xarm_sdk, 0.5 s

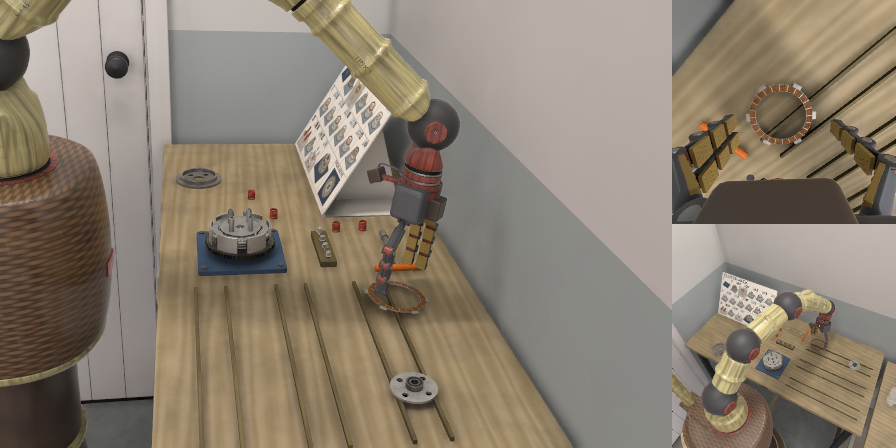R 708 -98 867, -11 -2 -99, -55 -83 7, 126. Base. Camera 469 -1273 1544, 10 89 -44, 100 -8 6
arm.set_servo_cartesian([707.9, -98.1, 866.8, 175.7, 4.8, -33.6])
arm.set_gripper_position(813)
base.move(0.0, 0.0, 0.0)

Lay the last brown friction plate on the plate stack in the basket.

arm.set_servo_cartesian([709.6, -96.6, 858.1, 175.8, 2.5, -33.7])
base.move(0.1, -0.1, 0.0)
